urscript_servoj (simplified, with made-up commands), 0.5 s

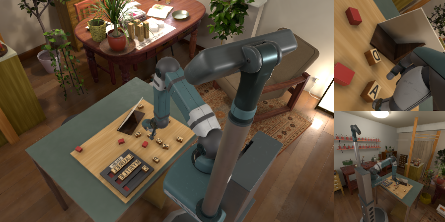R joints 16 60 120 -38 -21, 515 -125 62, 1 -22 -97, 100 1 0, 28, tips 15 17 124, 15 77 126, 6 43 74. Torso joints 800. Base. Camera -179 559 1247, 45 -53 -72, -75 -66 3
servoj([0.2733, 1.0440, 2.0865, -0.6702, -0.3622])
rq_move(179)
set_thumb([0.015, 0.017, 0.124])
set_index([0.015, 0.077, 0.126])
set_middle([0.006, 0.043, 0.074])
set_torso([0.800])
set_base([0.000, 0.000, 0.0000])

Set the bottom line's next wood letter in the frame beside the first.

servoj([0.2742, 1.1057, 2.0483, -0.6947, -0.3638])
rq_move(200)
set_thumb([0.015, 0.022, 0.124])
set_index([0.015, 0.071, 0.126])
set_base([0.000, 0.000, -0.0001])
